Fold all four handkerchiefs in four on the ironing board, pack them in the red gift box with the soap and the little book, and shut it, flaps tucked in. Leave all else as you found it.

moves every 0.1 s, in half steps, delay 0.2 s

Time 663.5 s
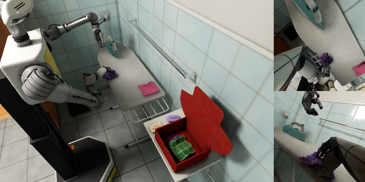C544 R419737554522580556561444557039t514521634i525575635m506577635r489574631e426694429 L417685589536537415515407466022t515469634i525431636m507430635r489430631e322651579

R501498494498502501500t500508499i500496499m500498499r500498500e497488522
R499496494497502503500t500498501i501499500m500499500e501484523
Rt500500501i501497500m500496500r500496500e499486520
R499498496498502501500t500503501i500497501m500495501r500495500
R501500494498502501500i500496500m500492500r500495500
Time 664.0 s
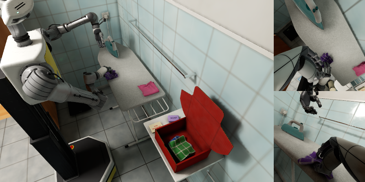C544 R420737553521582554563447557028t515528634i525571635m507574635r489570631e428693430 L417685589536537415515407466022t515469634i525431636m507430635r489430631e322650579

R499498494497500503500t501506500i500495500m500495500r500495500
R499498494497500503500t501505500i500494500m500495500r500496500
R497498493t501505500i500495500m500495500r500495500e501486523
R497498493500502502500t501505500i500495500m500495500e501486523
R499498496498502501500t501505500i500495500m500495500r500496500
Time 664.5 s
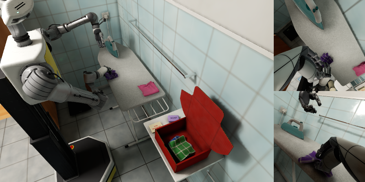C544 R420737553519583552564449557013t516536634i525564636m507565635r489563631e428693430 L417685589536537415515407466022t515469634i525431636m507430635r489430631e321651579

R499498496t501505500i500494500m500495500r500495500
R497498495500500502500t501505500i500494500m500495500r500495500
Rt501505500i500494500m500495500r500495500
Rt501505500i499493499m500494500r500495500
R499498496t501507499i499494498m500494499r500496500
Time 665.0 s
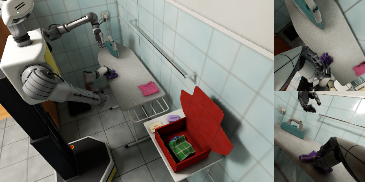C544 R420736552518584551566451557000t517541635i526557637m507558636r489556632e429692430 L417685589536537415515407466022t515469634i525431636m507430635r489430631e321651579

Rt501506499m500498499
Rt502512496i498493497m499496497
Rt502518494i497490496m499494497
Rt502520493i497488496m499493497
Rt502520493
Rt502520493
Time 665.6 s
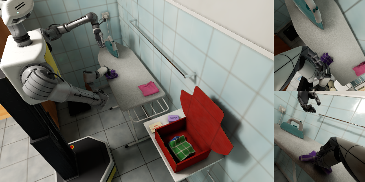C544 R420736552518584551566451557000t517541636i526555636m506557636r489552632e429692430 L417685589536537415515407466022t515469634i525431636m507430635r489430631e322651579

Rt502520493
Rt502520493
Rt502520493
Rt502520493
Rt502520493
Rt502520493
Rt502520493
Rt502520493
R499496496t502520493
R499490496498498500500t502520493
R501480496498498501500t502520493e513478522
R505470495498498501500t502520493e529466525
R508460494497496503500t502520493e534466520
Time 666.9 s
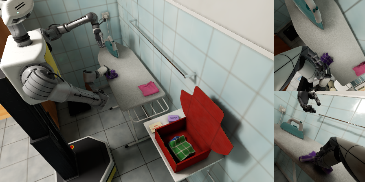C544 R420734552518585550566452558000t517541636i527554636m506557637r489552632e431691430 L417685589536537415515407466022t515469634i525431636m507430635r489430631e322651579

R511452490495496503500t502520493e541460520
R513444487495496503500t502520493e547452519
R514436483497498503500t502520493e550444522
R517436479497500505500t502520493e551442518
R520440476495500503500t502520493e536464506
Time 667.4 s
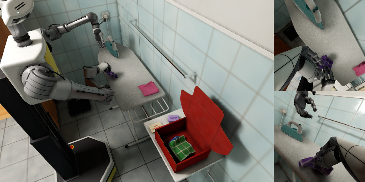C544 R423723550514587548565455561000t517541636i527554636m506557637r489552632e445681432 L417685589536537415515407466022t515469634i525431636m507430635r489430631e321650579

R521448472495502503500t502520493
R522460468t502520493
R522468466498504501500t502520493
R523474464498508501500t502520493
R525476463498510501500t502520493
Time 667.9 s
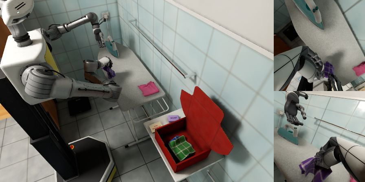C544 R429709544512588546567459562000t517541636i527555636m506557637r489552632e454676427 L417685589536537415515407466022t515469634i525431636m507430635r489430631e321650579

R526478461500510502500t502520493e514490491
R526480459500508502500t502520493e517488488
R526480457498508501500t502520493e516492485
R527482453498508501500t502520493e514496483
R528482451498510501500t502520493e517494481
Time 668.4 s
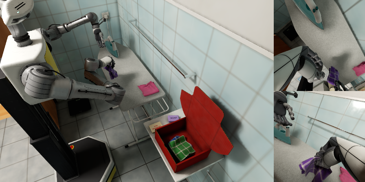C544 R436703534513589543573462557000t517541636i527555636m506557637r489552632e459675420 L417685589536537415515407466022t515469634i525431636m507430635r489430631e321650579

R528484449498510501500t502520493e515494479
R531486446498510501500t502520493e516494475
R532488444500508502500t502520493e517494469
R532488442500508502500t502520493e518494467
R535488438498510501500t502520493e516494467
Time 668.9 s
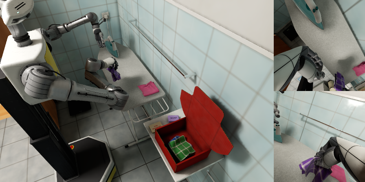C544 R445698520515590541578464551000t517541636i527555636m506557637r489552632e465675409 L417685589536537415515407466022t515469634i525431636m507430635r489430631e321650579

R535490436498510501500t502520493e515494462
R536492434498508501500t502520493e516492459
R536494432498508501500t502520493e516490457
R536496434498508500500t502520493e514492458
R533498440498508500500t502520493e511492460
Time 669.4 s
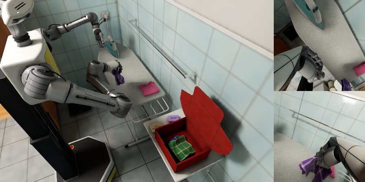C544 R454696505516591539582466546000t517541636i527555636m506557637r489552632e469673394 L417685589536537415515407466022t515469634i525431636m507430635r489430631e321651579

R526500449500508502500t502520493e507492469
R520500457500506502500t502520493
R513500470t502520493
R506500481t502520493
R505500489t502520493
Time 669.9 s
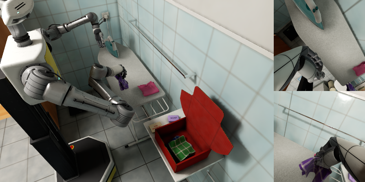C544 R462695492517591537585468541000t517541636i527555636m506557637r489552632e471672382 L417685589536537415515407466022t515469634i525431636m507430635r489430631e321651579

Rt502520493
Rt502520493
R497502497t502520493
Rt502520493
Rt502520493
Rt502520493
Rt502520493
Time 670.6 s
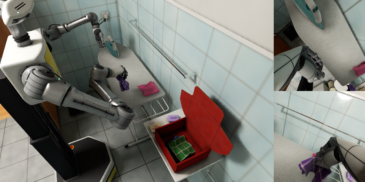C544 R463695491517591537585468541000t517541636i527555636m506557637r489552632e471672381 L417685589536537415515407466022t515469634i525431636m507430635r489430631e321651579

R499500496500502500500t502520493
R501500494t502520493
R504498491500502500500t502520493
R508496483500504500500t502520493
R514496476500506500500t502520493
R519494470500508500500t502520493e507488496
R525492463500510500500t502520493e511484490
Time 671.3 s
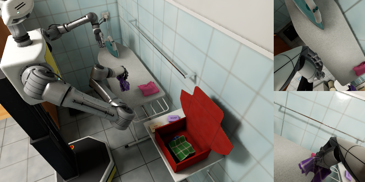C544 R466694487518592536587468537000t517541636i527555636m506557637r489552632e471672379 L417685589536537415515407466022t515469634i525431636m507430635r489430631e321651579

R531490456498512500500t502520493
R536490451498514500500t502520493
R539488446500514500500t502520493
R543488440500516500500t502520493e507482471
R546488437498518500500t502520493e509478471
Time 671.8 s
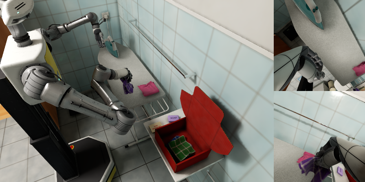C544 R474692477522592533591468528000t517541636i527555636m506557637r489552632e472669369 L417685589536537415515407466022t515469634i525431636m507430635r489430631e321651579

R548486437498518500500t502520493e506480473
R546490437498518501500t502520493e503484470
R546490437498518500500t502520493e502482472
R546490435498518500500t502520493e502480472
R546492435500518500500t502520493e502480474
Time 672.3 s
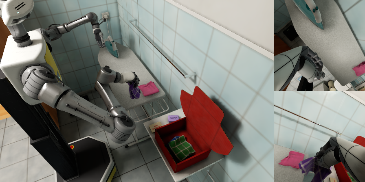C544 R488688459526592528594469513000t517541636i527555636m506557637r489552632e472664356 L417685589536537415515407466022t515469634i525431636m507430635r489430631e321650579

R546492437500518500500t502520493e502480476
R546494437498518500500t502520493e501480480
R548494435498520500500t502520493e501482480
R546496435498520501500t502520493e500482482
R546496435498518500500t502520493e500482482
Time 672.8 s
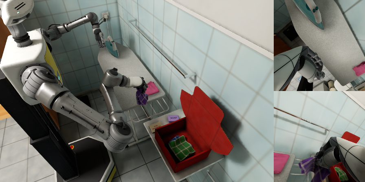C544 R501686443530593522595470497000t517541636i527555636m506557637r489552632e470657343 L417685589536537415515407466022t515469634i525431636m507430635r489430631e321651579

R546496437500518500500t502520493e498486483
R546500437500518500500t502520493e499486487
R546500435498520500500t502520493e500486490
R546500433498522500500t502520493e503486497
R546500435498522500500t502520493
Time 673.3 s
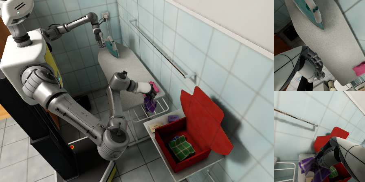C544 R514685426533593516594471481000t517541636i527555636m506557637r489552632e467651332 L417685589536537415515407466022t515469634i525431636m507430635r489430631e321651579

R548500433496524499500t502520493
R548502433496524499500t502520493
R548502433499524498500t502520493e507494506
R548502433499522498500t502520493e507494506
R548500433496522499500t502520493e510494511
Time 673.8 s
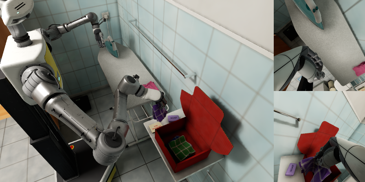C544 R526686411535593508588470464000t517541636i527555636m506557637r489552632e465647327 L417685589536537415515407466022t515469634i525431636m507430635r489430631e321651579

R546502433498524500500t502520493e511498513
R546502435498524500500t502520493e513500515
R546502435496522499500t502520493e512502517
R544502436497522497500t502520493e514504520
R540504435499524498500t502520493e515506522
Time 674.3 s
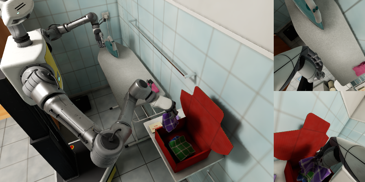C544 R541686393536593497578468446000t517541636i527555636m506557637r489552632e464643324 L417685589536538415515407466022t515469634i525431636m507430635r489430631e321651579

R537504439498524500500t502520493e517508524
R537508439497522497500t502520493e516510526
R537522437493522494500t502520493e517518531
R535538438492522492500t502520493
R529552447492522492500t502520493
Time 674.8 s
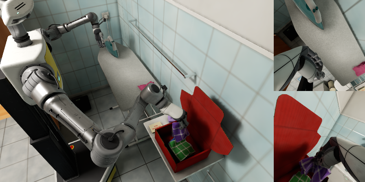C544 R551689376536592486564465432000t517541636i527555636m506557636r489552632e464643324 L417685589536538415515407466022t515469634i525431636m507430635r489430631e321651579

R520560459492520492500t502520493
R512560476492514492500t502520493
R505556487493508494500t502520493
R502552492493504494500t502520493e513532542
R499546496495502495500t502520493e513528540
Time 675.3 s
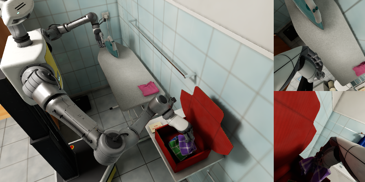C544 R556703369539589475553457427000t517541636i527555636m506557636r489552632e465653330 L417685589536538415515407466022t515469634i525431636m507430635r489430631e321651579

R499540498497502497500t502520493e512526538
R499532496499502498500t502520493
R499520496t502520493
R499514498t502520493
R499508498498500500500t502520493
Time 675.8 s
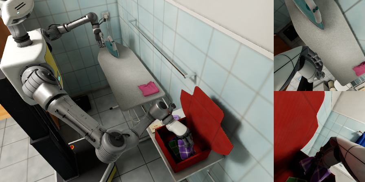C544 R556711369541587472550453427000t517541636i527555636m506557636r489552632e465657333 L417685589536538415515407466022t515469634i525431636m507430635r489430631e321651579

Rt502520493
Rt502520493
Rt502520493
R497500495t502520493
Rt502520493
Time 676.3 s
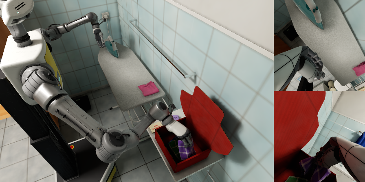C544 R556712369541587471550452428000t517541636i527555636m506557636r489552632e465658334 L417685589536538415515407466022t515469634i525431636m507430635r489430631e321650579

Rt502520493
Rt502520493
Rt502520493
Rt502520493
Rt502520493
Rt502520493
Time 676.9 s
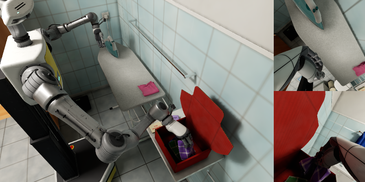C544 R556712369541587471550452428000t517541636i527555636m506557636r489552632e465658334 L417685589536538415515407466022t515469634i525431636m507430635r489430631e321650579

Rt502520493
Rt502520493
Rt502520493
R499502498t502520493
R499504498t502520493
R499508498t502520493
R500514498t502520493
R500520500498500500500t502520493
R498524500496502499500t502520493
R498524501496502499500t502520493
R497524505t502520493
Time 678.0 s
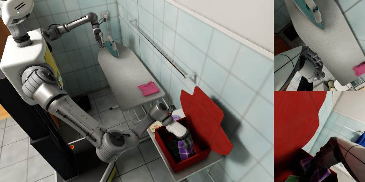C544 R557715369541586470550452428000t517541636i527555636m506557636r489552632e465660336 L417685589536538415515407466022t515469634i525431636m507430635r489430631e321650579

R494524509500500502500t502520493
R491522512t502520493
R491520514501500502500t502520493
R491520514503502505500t502520493
R492520515505502505500t502520493
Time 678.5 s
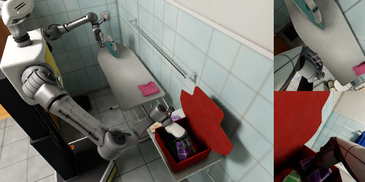C544 R555721372540586469550451429000t517541636i527555636m506557636r489552632e465664340 L417685589536538415515407466022t515469634i525431636m507430635r489430631e321650579

R492518515509500506500t502520493e514506530
R491518514510500509500t502520493
R491516512508500508500t502520493
R491518514508500508500t502520493
R491518514510500509500t502520493
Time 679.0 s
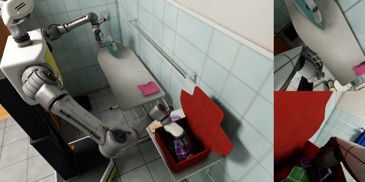C544 R553726377534591474553459425000t517541636i527555636m506557636r489552632e466665342 L417685589536538415515407466022t515469634i525431636m507430635r489430631e321651579

R491518514510500509500t502520493
R491518514510500509500t502520493
R491518514510500509500t502520493
R491518512512498509500t502520493
R491518512512498509500t502520493
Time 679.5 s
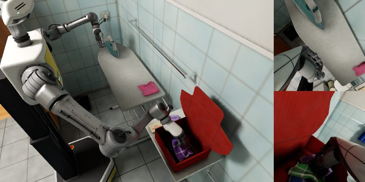C544 R551730382527594482555469422000t517541636i527555636m506557636r489552632e465667344 L417685589536538415515407466022t515469634i525431636m507430635r489430631e321651579

R494516509510498509500t502520494
R496512507509496506500t502520494
R498508501505496505500t502520493
R496504499503498503500t502520493m500492496
Rt502520493
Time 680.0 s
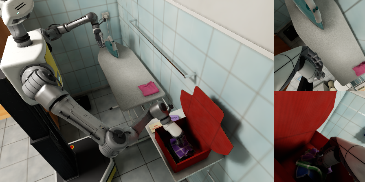C544 R549734385521597491559480422000t517542636i527555636m506557637r489552632e465668343 L417685589536538415515407466022t515469634i525431636m507430635r489430631e321651579

Rt502520493
Rt502520493
Rt502520493
R499502498t502520493
Rt502520493
Rt502520493
R496502499498498500500t502520493
R496504501t502520493
R495504503498498501500t502520493
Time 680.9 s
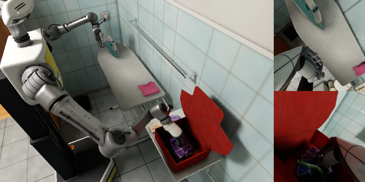C544 R549735386520598491560481422000t517542636i527555636m507557637r489552632e464668343 L417685589536538415515407466022t515469634i525431636m507430635r489430631e321651579

R496502501498496501500t502519493m500493496
R496502499t501513495i497494497m500496497r500503500
Rt501507498i498497499m500497498
R497502495500500500500t500500499i498504499m499502499r500507500
Rt500502499i499501499m499500499r500504500
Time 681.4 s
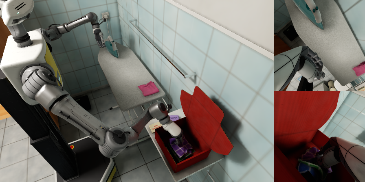C544 R548735386520598490562480424000t517542635i526556636m507557636r489554631e464668344 L417685589536537415515407466022t515469634i525431636m507430635r489430631e321651579

R499500498t500499498i499505498m499504499r500506500
Rt500500499i499502499m500501500r500502500
R499500498502500500500t499496499i499505499m500504500r500504500
Rt499496500i500503501r500503500
Rt499494500i501506501m500506500r500506500
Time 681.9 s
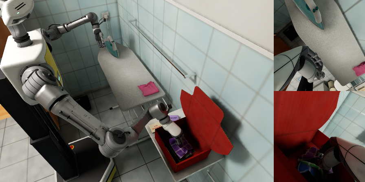C544 R548735386519598490562480424005t517540634i524562634m506561635r489561631e464668344 L417685589536537415515407466022t515469634i525431636m507430635r489430631e321651579

Ri501503501m500504500r500504500
R499502498501500502500t499495500i500505500m500506500r500506500
Rt500498500i500502500m500502500r500503500
R498498500505500503500t499495500i500505500m500505500r500505500
R498494501507500506500t500497500i500502500m500502500r500502500e513492515
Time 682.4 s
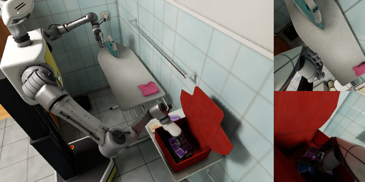C544 R548735386518598491562481424018t516534634i525568635m506568635r489569631e464668344 L417685589536538415515407466022t515469634i525431636m507430635r489430631e321651579

R495486503508498510500t499495500i500505500m500505500r500505500
R495478505510496511500t500498500i500502500m500502500r500502500
R493470504510496511500t499495500i500505500m500505500r500505500
R493464503508494510500t500498500i500502500m500502500r500502500
R494454501504490507500t499495500i500505500m500505500r500505500
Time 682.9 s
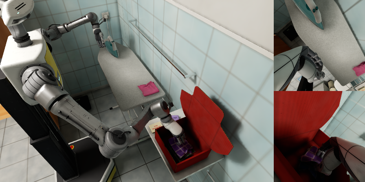C544 R547729389510600499565493424031t515527634i525574635m506574635r489575631e465664341 L417685589536537415515407466022t515469634i525431636m507430635r489430631e321651579

R494448499503488507500t500498500i500502500m500502500r500502500
R492446500503484507500t499496500i500504500m500504500r500504500e515468497
R489444504501480504500i500502500m500502500r500502500e515466495
R483446510498474501500t499496500i500503500m500503500r500503500e514468495
R480450516496470501500
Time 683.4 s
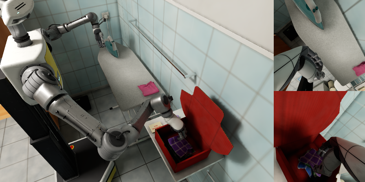C544 R545715390505600501576497435040t514523634i525579635m506579635r489580631e466656334 L417685589536537415515407466022t515469634i525431636m507430635r489430631e321650579

R479454518496470501500i500502500m500503500r500502500
R479460518496474501500t500498500i500502500r500502500
R480468514496480501500
R485476513498484501500
R490484508500490502500
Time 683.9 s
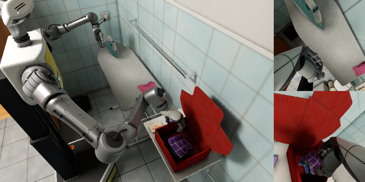C544 R540705395505600498588495453046t514520634i525582635m506582635r489582631e466648329 L417685589536537415515407466022t515469634i525431636m507430635r489430631e321651579

R493492503500494500500
R496498499
hold
hold
R498500500
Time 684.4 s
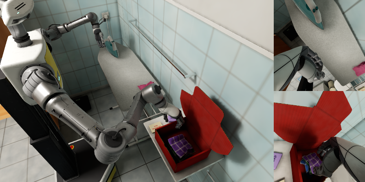C544 R539703397505600498591495458046t513519634i525582635m506582635r489583631e466647328 L417685589536537415515407466022t515469634i525431636m507430635r489430631e321651579

R496500501500496500500
R495502505500492500500
R494502507500490500500
R491500512502488500500
R490500518502484499500
R486502524500480498500
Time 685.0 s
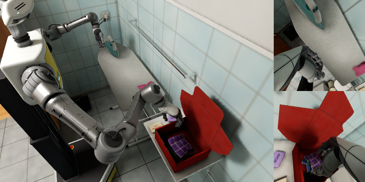C544 R537702400505600498594495466046t513519634i525582635m506582635r489583631e466647328 L417685589536537415515407466022t515469634i525431636m507430635r489430631e321651579

R485502527500476500500
R484500533500472500500e514500520
R483500537502468499500e514500520
R483500539502466499500e512504519
R483502539502466499500e513506522
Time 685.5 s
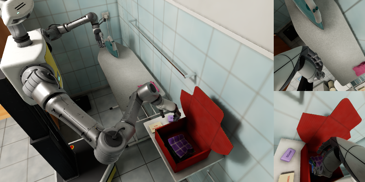C544 R534702410506600500599494490046t513519634i525582635m506582635r489583631e466646328 L417685589536537415515407466022t515469634i525431636m507430635r489430631e321651579

R482500541502466499500
R482500541502466499500
R482502543500464498500
R482502543500464500500r500499500
R484500543502466500500t500501500i500499500m500499500
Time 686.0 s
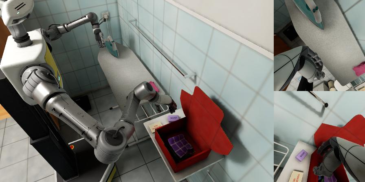C544 R529702422507600502597492522046t513519634i525582635m506582635r489583631e467646328 L417685589536538415515407466022t515469634i525431636m507430635r489430631e321651579

R484498543502466499500
R484500543502464499500
R484502543502464499500
R484502543502466500500e524496536
R485502546502466500500
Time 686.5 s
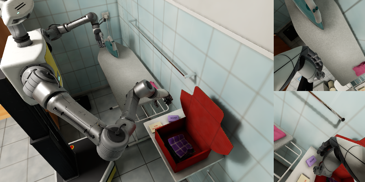C544 R525702433507600504587492549045t514520634i525581635m506581635r489582631e469645331 L417685589536538415515407466022t515469634i525431636m507430635r489430631e321651579

R485504546502466500500
R487506548502466500500
R488508551500466500500t500504500i500498500m500499500
R488510553500464500500t500501500i500499500
R488512553502464500500
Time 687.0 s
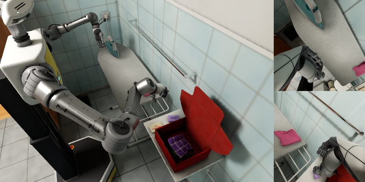C544 R522704447505600506567492574043t514521634i525581635m506581635r489582631e474643338 L417685589536538415515407466022t515469634i525431636m507430635r489430631e321650579

R488516553502466500500r500499500
R490518553500466500500
R490520553500466500500
R492520553500466500500e534480582
R492522552500466500500
